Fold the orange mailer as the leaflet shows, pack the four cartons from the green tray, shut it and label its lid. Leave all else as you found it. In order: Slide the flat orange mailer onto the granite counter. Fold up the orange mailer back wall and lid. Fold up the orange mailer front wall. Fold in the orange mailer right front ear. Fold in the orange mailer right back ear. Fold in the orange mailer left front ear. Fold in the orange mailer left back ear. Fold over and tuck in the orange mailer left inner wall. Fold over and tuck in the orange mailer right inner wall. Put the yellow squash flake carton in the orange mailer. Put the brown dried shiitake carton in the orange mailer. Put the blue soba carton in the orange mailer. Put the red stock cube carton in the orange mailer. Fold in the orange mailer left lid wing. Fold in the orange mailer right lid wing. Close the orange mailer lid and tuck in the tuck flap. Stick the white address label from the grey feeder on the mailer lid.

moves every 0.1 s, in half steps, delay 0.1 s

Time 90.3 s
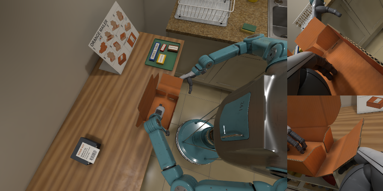C568 R549707340490566426409524533075t515502624i521592625m504592625e646661390 L508712300493600503463501407069t515495625i521410625m504414625e527654213

R476464472542510501500 Lt501489500i500508500m501500500
R472474471537506522500 Lt500493500i500504500m500498500
R467486471531504536500 Lt500497500i500501500m500497500
R464494467526504542500 Lt500499500i500498500
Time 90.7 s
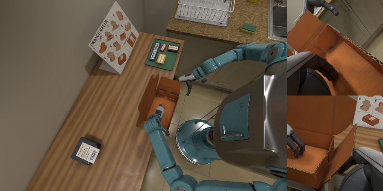C568 R544701335482583448411508544075t515502624i521592625m504592625e639669384 L507712300493600503463501407061t515491624i521416625m504415625e527654212

R467492471523508545500 Lt500501501m500498501
R472488478523514545500 Lt500502501i501497501
R478486484524518547500i501502500 Li501496500
R479486486524518547500e545536399 Lt500503500m500499500
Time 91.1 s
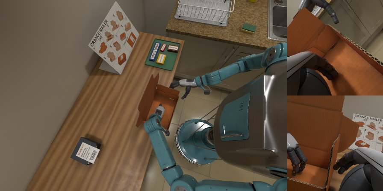C568 R536698331452580465418473550075t515502624i520592625m504592625e643679370 L508712300493600503463501407062t515491625i521416625m504412625e527654212

R480490483520496536500
R478500478511462515500
R477506480507448496500
R479510486506456481500i502498500
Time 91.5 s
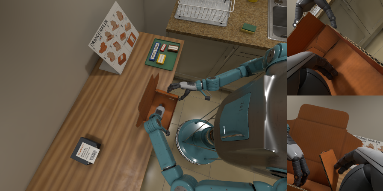C568 R532696327440573467421451537078t515501624i520595625m504592625e647682363 L508712300493600503463500407064t515492624i521414625m504411625e527654213

R480512490510470474500i502497500
R481514494516482465500m501499501 Lt500502500
R481518494523490461500t501503501
R481518494528498457500i499500500
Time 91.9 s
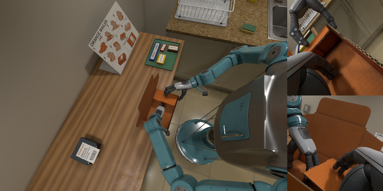C568 R530697325458583463409463519079t515499624i522592625m504594625e631673381 L508712300493600503463501407064t515492624i521414625m504411625e527654213

R485518494529502455500t501504501m500498501e401496488
R488518495531506454500t500505501e399498474
R495520497532502456500i500501500
R501518497529492461500t500505500
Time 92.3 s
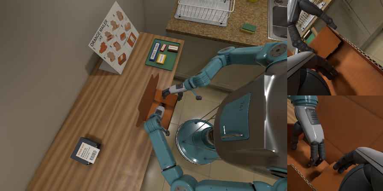C568 R528700324488598485402490514079t515499625i521592625m505594625e612672379 L508712300493600504463501407064t515492624i521414625m504411625e527654212

R511518501527480466500
R520518502524470469500m498498500
R520516508516454478500t500499500
R509514520505434490500t500497500
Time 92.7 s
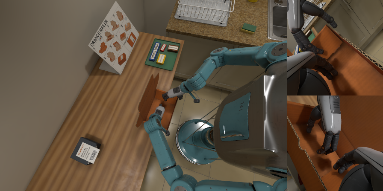C568 R532702324510599503401510497075t515504625i521593625m505595626e600670376 L508712300493600504463501407064t515492624i521414625m504411625e527654212

R500514532497418497500t500498500i500499500m499496500
R495512537491412499500
R486510536490412501500t500501500i500498500m500499500
R473508532490414503500t500507501i500495501m500498500
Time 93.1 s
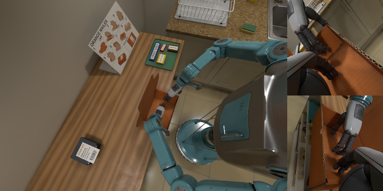C568 R532704330508599507419511442076t515502625i521592625m504593625e602661386 L508712300493600504463501407064t515492624i521414625m504411625e527654212

R464508526492424502500
R466506519494436502500t500506500i500496500m500498500
R475506512498454501500m500498500
R483504506i499496500m500498500
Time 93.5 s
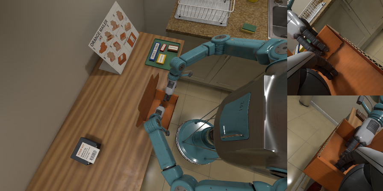C568 R526706334503600505458506409067t515509625i522589626m504592625e596656387 L508712300493600504463501407064t515492624i521414625m504411625e527654212

R490504501t500503500i499494500m500497500
R493504498t500503500m500496500
R493504498t500503500i500494500
R491504497502500499500t500503499i500494500m500497500
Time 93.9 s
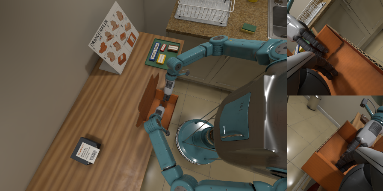C568 R524706334503600505463506407061t515511625i521586625m504588625e593655385 L508712300493600504463501407064t515492624i521414625m504411625e527654212

R491504497t500504499i500494500m500497500
R492504496t500504500i499494500m500496500
R493504498t500504500i499494500m500496500
R492504496t500504500i499494500m500496500
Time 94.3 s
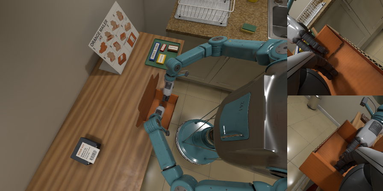C568 R523706333503600506463506407052t516516624i521581625m504584625e592656384 L508712300493600504463501407064t515492624i521414625m504411625e527654212

R492504496t500504500i500494500m500496500
R492502496502500499500t500504499i500494499m500496499
R493504498500500500500t500504499i500494499m500496499
R491510499498500501500i500494500m500497500
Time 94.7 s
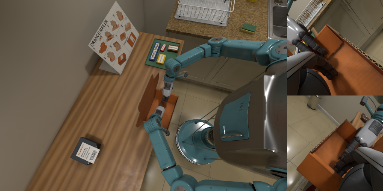C568 R522706332503600506463507407042t516521624i521577625m504579625e591656383 L508712300493600504463501407064t515492624i521414625m504411625e527654212

R494510500t500502500m500497500
R496506501498500501500t500502500i499496500
Rt500503500i499496499m500497500
Rt500503500i500496499
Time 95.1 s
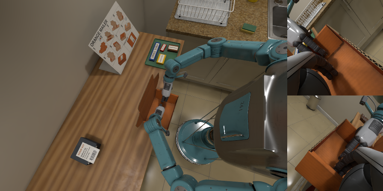C568 R522708332502600505463505407036t516524624i521573625m504576625e590656383 L508712300493600504463501407064t515492624i521414625m504411625e527654212

Ri500496500m500498500
Rt500502500i500496500m500498500
Rt500502500i500495500m500498500
Rt500503500m500498500
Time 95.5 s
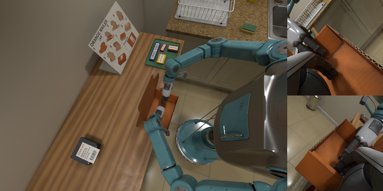C568 R522708332502600505463505407031t516526624i521571625m504573625e591656383 L508712300493600504463501407064t515492624i521414625m504411625e527654212

Ri500495499m500498500
Rt500502500i499495499m500498500
Rt500503500i499494499m500498500
Rt500504499i499494499m500497500
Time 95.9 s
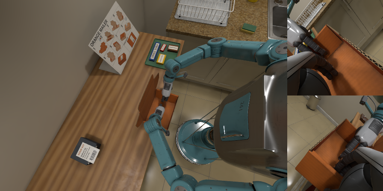C568 R522708332502600505463505407027t516528624i521569625m504571625e591656383 L508712300493600504463501407064t515492624i521414625m504411625e527654212

R496504501498500501500t500505499i500493499
R496506501494500502500t500506499i500493499m500497500
R496506501490500503500t500507498i500493498m500497499
R497504505487500504500t500509497i500492498m500497499
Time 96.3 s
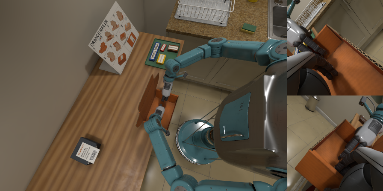C568 R521708332501600502463502407023t516530624i521567625m504568625e591657383 L508712300493600504463501407064t515492624i521414625m504411625e527654212

R500504506485500505500t500510497i500492498m500497499
R500502506484500507500t500511497i499491498m500497499
R500502506484500507500i499490497m500496499
R500500506485500505500t500511497i499489497
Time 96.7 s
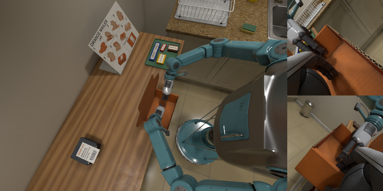C568 R522708332497600491463491408020t516532623i521566625m504567625e595659384 L508712300493600504463501407064t515492624i521414625m504411625e527654212

R500500506485500505500
R499500509484500507500t501512497i499487497m500494499
R499500509485500507500t501513496i499486496m500494498
Rt501513496i500485495m500493497
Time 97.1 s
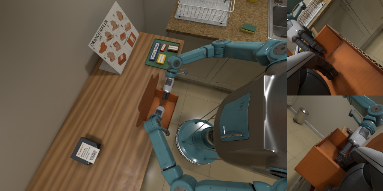C568 R522708333492598480464479409018t516534623i521567626m504567625e599661385 L508712300493600504463501407064t515492624i521414625m504411625e527654212

R497500505496500501500t501514496i500483495m500492497
hold
Rt501515495i499482494m500491497
Rt501516494
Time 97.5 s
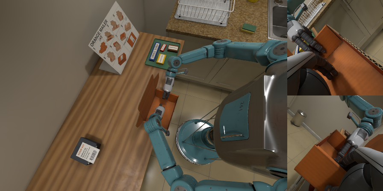C568 R522708333491597478464476410017t516534623i522566626m504567625e600661385 L508712300493600504463501407064t515492624i521414625m504411625e527654212

Rt501517493i498481493
hold
R497500505496500501500t501519493i499480493m501490496
R497500505490502503500
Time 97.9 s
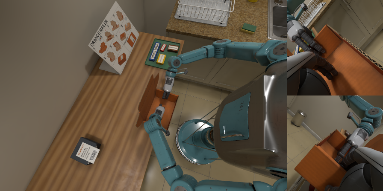C568 R522708333491597477464476410016t516535622i521566626m504566625e600661385 L508712300493600504463501407064t515492624i521414625m504411625e527654213

R498498507483502506500t502521492i499478492m500489496
R499498504480500509500t502522491
R497496503482500508500
R496494499489500504500t502522490i500484493m501494498
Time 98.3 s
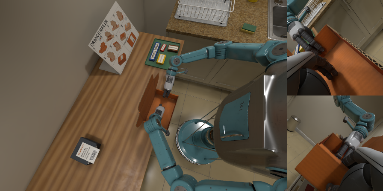C568 R522708334487593467465464413005t515539622i520558624m504559623e603664384 L508712300493600504463501407064t515492624i521414625m504411625e527654212

R497496497502500499500t503524490i500483493m501493498
R496496493518500492500t503525489i500482492
R495498491530498488500t503526488i499481492m500492497
R494500489533498485500t503527487i499481491m500492496
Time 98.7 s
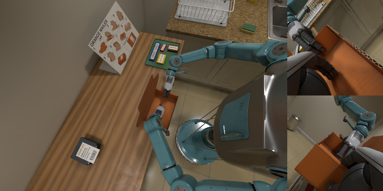C568 R522708334489595472464470411004t516539622i522557624m505558624e602663384 L508712300493600504463501407065t515492624i521414625m504411625e527654212

R494502489533500485500t503528486i499480491 Lt500503501i500497501
R494506489532500488500t504530485e464476499 Lt500505501i500495501m500498500
R497508490526500489500t503531484 Lt500507500i500492500m500495500
R500512494516500493500t503533483 Lt500509500m500495500
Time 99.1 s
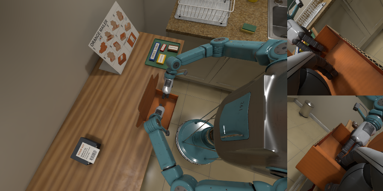C568 R521708333497600494463494407003t517538623i525555624m505557622e595658385 L508712300493600504463501407066t515492625i521413626m504410625e527654212

R501518496509500495500t503534482i495481491 L495518491500500500500t501509500i501493500
R501522496 L489504491504500505500t501510500i500496500
L474496498511500515500t501510499i500497500
R499514498t504534481i497480489m500493497 L451496512520500536500t501504499
